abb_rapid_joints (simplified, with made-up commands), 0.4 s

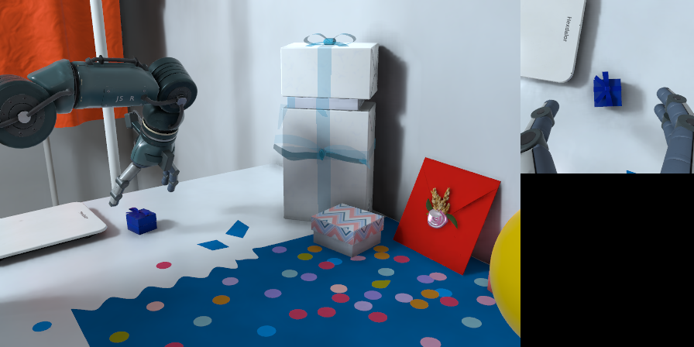R joints -92 88 77 20 28 90 -13, 493 279 79, -12 46 -88, 96 26 0, 100, tips 0 -58 123, 10 56 123, -10 56 123. Torso joints 592. Camera 201 -658 424, 47 82 -32, 86 -50 -3
MoveAbsJ [-91.9,88.1,76.8,19.8,28.0,89.5,-13.1], v10, fine, tool0;
g_MoveTo 99.7;
Set_thumb [0.0,-57.8,122.5];
Set_index [9.7,56.4,123.5];
Set_middle [-9.7,56.3,123.5];
Set_torso [592.5];

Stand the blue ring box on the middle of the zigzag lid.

MoveAbsJ [-91.9,87.7,77.8,20.0,28.0,88.4,-13.3], v30, fine, tool0;
g_MoveTo 82.9;
Set_thumb [0.0,-45.8,122.5];
Set_index [9.7,45.4,123.5];
Set_middle [-9.7,45.4,123.5];
